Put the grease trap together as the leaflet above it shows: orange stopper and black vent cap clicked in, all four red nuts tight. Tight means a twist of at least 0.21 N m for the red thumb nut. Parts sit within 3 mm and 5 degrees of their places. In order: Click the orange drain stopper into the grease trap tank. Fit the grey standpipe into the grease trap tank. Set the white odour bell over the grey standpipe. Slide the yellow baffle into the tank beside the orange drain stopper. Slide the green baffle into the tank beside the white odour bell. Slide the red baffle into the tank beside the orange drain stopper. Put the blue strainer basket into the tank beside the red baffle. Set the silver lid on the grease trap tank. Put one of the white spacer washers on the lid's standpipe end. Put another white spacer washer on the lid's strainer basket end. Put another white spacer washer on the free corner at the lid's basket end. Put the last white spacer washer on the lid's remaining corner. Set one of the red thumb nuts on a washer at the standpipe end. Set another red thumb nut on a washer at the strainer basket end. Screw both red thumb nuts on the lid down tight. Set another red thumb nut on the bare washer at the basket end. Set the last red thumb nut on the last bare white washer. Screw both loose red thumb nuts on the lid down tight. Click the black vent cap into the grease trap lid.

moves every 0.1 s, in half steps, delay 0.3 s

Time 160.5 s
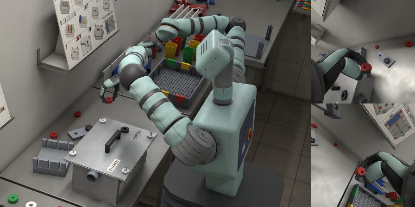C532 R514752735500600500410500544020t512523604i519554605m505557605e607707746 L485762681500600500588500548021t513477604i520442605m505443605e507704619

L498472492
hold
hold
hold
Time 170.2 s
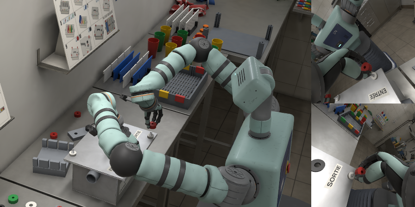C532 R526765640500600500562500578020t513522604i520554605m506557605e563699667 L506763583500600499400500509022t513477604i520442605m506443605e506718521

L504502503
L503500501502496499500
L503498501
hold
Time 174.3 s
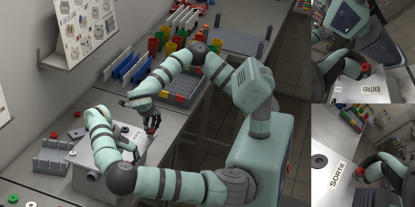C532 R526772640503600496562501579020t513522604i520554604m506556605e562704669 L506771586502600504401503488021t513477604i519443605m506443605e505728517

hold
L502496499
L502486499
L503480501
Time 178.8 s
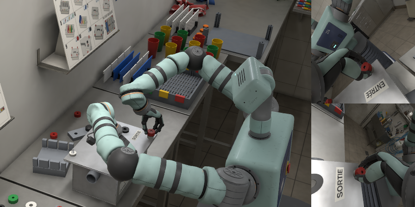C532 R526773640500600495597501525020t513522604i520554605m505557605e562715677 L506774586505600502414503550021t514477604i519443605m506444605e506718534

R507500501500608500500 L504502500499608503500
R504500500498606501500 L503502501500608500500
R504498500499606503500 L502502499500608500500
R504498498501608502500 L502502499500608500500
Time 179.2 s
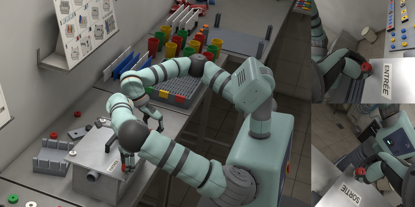C532 R527773640497600497585501447020t512522604i520554605m505557605e570730691 L506774586505600498477503597021t514477604i519443605m506444605e513706544

R504498498500608500500t503514496i499495498m499491496 L502502499498608501500t500487497i499509498m500506498
R502498499498608501500t502505499i500498500m500496499 L502502499498608501500t500495499i500503499m500502499
R502498499498600501500t500499500i500501500m500499500 L503502501500598500500t501500500i500499500m500499500
R502498499498560501500t500498500m501500500 L503502501500560500500t501501500i500498500m500499500
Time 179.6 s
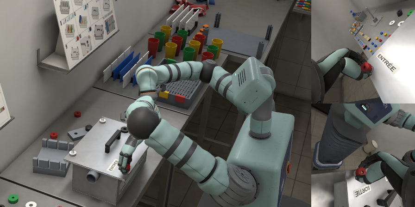C532 R528773640495600501529502404020t511523604i520554605m505557605e581737699 L506774586502600496547503588021t514477604i519442605m505444605e516699543

R502498499498514501500t500497500i500501500m500501500 L502502499500516500500t501502500i500498500m500499500
R501500502498478501500t501497500i500502500m500501500 L500500500501480497500t500503500i500498500m500498500e493512508
R501500502500452500500t501495500i500505500m500504500 L498498501502452499500t500504500i500497500m500496500
R501498502501422497500i499507500 L500498500503422501500i500498500m500496500
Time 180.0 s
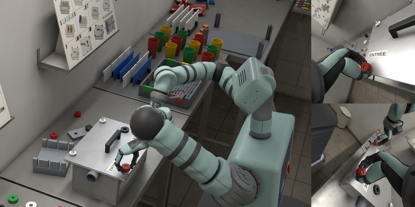C532 R528773639497600503464502407024t511521604i520555605m505560606e592739705 L507774586498600495591504541024t514478604i520440605m505442605e517694535

R502498499501396497500t501497500i499506500m500503499 L501498497504398500500i499500500m500498500
R499498498501388497500i500503500m500500499 L498496496505388502500t500502500i500501500
R498496496502386495500m500499500 L500496496504386503500t499502500
R500496496503384496500 L502496495502388504500i501500500
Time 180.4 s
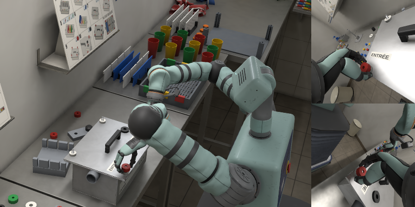C532 R528774640497600501509501400033t512517604i520561605m506564606e582737700 L506774587501600497564502577032t514482604i520437605m505438605e516698541

R502496495504384498500 L502498495502388504500e472556490
R503494496502386499500 L503498496501388502500
R504494498503386501500 L504498495502388499500i500499500
R504496498503384501500 L504498495500386500500
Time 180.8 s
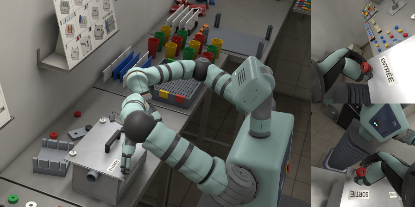C532 R527774640499600499582500443034t512516604i520563605m506563605e567727687 L506774586500600500481500598033t513484604i520438605m505438605e511708542

R504496498503384501500t500502500i500498500m500497500 L503498496500386500500t500497500i500502500m500502500
R503496501503384501500t500500501i500496500m500495500 L504500498501386502500t500495500i500504500m500505500
R503496501503394501500t500499500m500495500 L505498497500396500500i500504500
R503496501501434502500t500499500i500496500m500495500 L504496500500434500500t499496500i500504500m500505500
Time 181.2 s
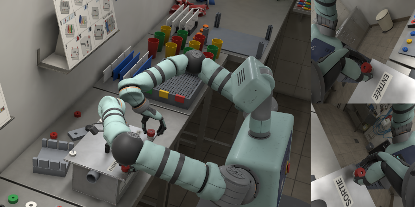C532 R527774640500600499599500516035t513516604i520563605m506563605e561715676 L506774586500600500418500558034t513484604i520438605m505438605e506718533

R503498501500478500500i500496501m500495500 Lt500501500i500504500m500505500
Rm500495500 Li500504500
R502498504i500496500m500495500 Li500505500m500499500
Ri500493500m500495500 Li500505500
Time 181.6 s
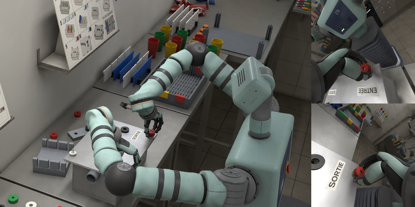C532 R527773640500600500562500578030t513515605i520558605m505557605e561704668 L506774585500600499401500488025t513480605i520442605m505443605e504730518

Rm500495500 Lt500494499i500501499m500503499
R502498499501524502500i500494500m500500499 L502498499500524500500t500488497i499504498m500507498
R500500500501568502500t500506499i499497498m500497498 L501498502500568500500t500489498m500506498
R498500501500598500500t501514497i498494497m499493496 L500498504500596500500t500489498i499505499
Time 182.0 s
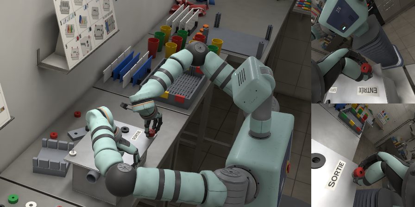C532 R527774640501600500562500578025t513515605i520553606m506552606e561704668 L506774586500600499401500488025t513482605i520445606m505443605e504730518

R500500500498606501500t501521495i498491496m499489495e497562538 L502496504500606500500t500487497i499506499m500506498
R502498499498606501500t502519495i498490496m499487494 L502496504501608502500t499486496i499508498m500508497
R502498499500608500500t502517496 L502498504501608502500t498485496i499509497m500509497
R500498500500608500500i498489497 L501498502500606500500t498484495i498511496m500510496
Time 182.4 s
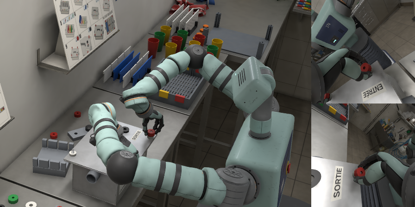C532 R527774640500600500594500535022t512519604i520552605m505554606e561713674 L506774586500600500409500541022t515479604i520444605m505444605e506720532

R498498501498608501500 L501496502498606501500t498483495m500511496
R498498501498608501500m499486494 L500496504499608503500
R499500503500608500500 L500496504500608500500
R499500503500610500500 L502496504500608500500
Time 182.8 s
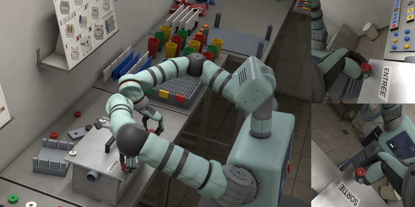C532 R527774640500600501594500466021t513520604i520552605m505554606e564724683 L506774586500600501458500591021t515478604i521445605m505444605e510710540

R498498505498610501500 L503498505500606500500
R498500505498610501500t501508498i499494498m500493497 L503496505500606500500t500491498i499505499m500506498e504480460
R499500507498608501500t500499500i500499500m500499500 L503496505500606500500t501500500i500499500m500501500
R499498507498582501500i500501500m500501500 L503496505500582500500t501501500m500499500
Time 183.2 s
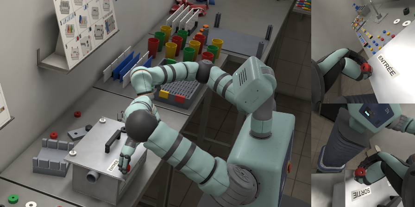C532 R527774639500600501530501404020t513520604i521552606m505554606e581738699 L506774586500600500547500588021t513478604i520445605m506444605e515698540

R501498506498538501500t500498500i499501500m500501500 L503496505500538500500t501501500i500498500m500498500
R501500506498496501500t500497500i499501499m500501499 L502498504502494499500t500502500i500498500m500498500
R500500504500466500500t500496500i499501499m500501499 L501498502502464499500t500503500i500497500m500498500
R501500502500438500500t500495500i499508499m500506499 L501498502500436500500t500504500i500496500m500496499
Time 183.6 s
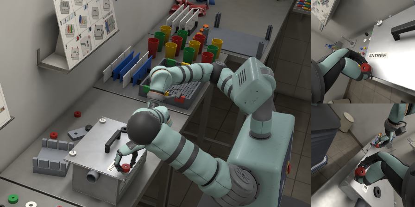C532 R527774639500600501464500407024t513519604i521555606m505557607e591740705 L506774586500600500591500540024t514480604i520443605m506442606e515696532

R503500501500410500500t500498500i499508499m500506499 L502498499500408500500m500496499
R503498501502392499500t500500501i499507499 L503498496501392502500t499502500i500497500
R503494496502386499500i500501500m500501500 L502498495498388501500
R502494495500384500500t500501500m500499500 L502498495500386500500m500501500
